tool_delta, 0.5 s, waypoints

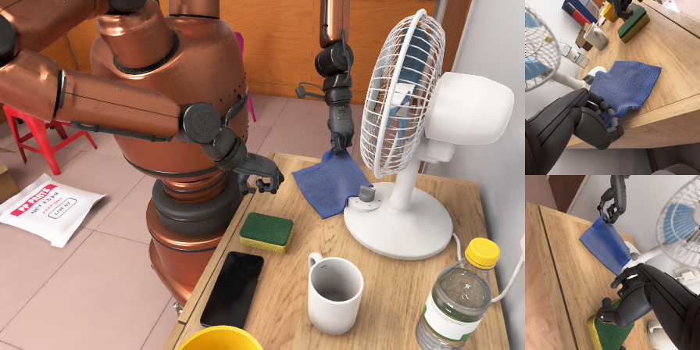R -28 482 538, 0 100 -1, 99 0 16, 12, tips 14 22 90, 15 56 92, 5 36 62, -8 34 55. L 152 507 707, 1 100 0, -11 0 99, 0, tips 15 -32 90, 16 -45 92, 5 -38 53, -8 -36 47. Camera 543, -4 63 78, 100 6 0

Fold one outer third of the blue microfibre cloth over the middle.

R501500500t500500500i500499500m500500500 L537498502499500474500t503483489i504517488m500500500r500500500
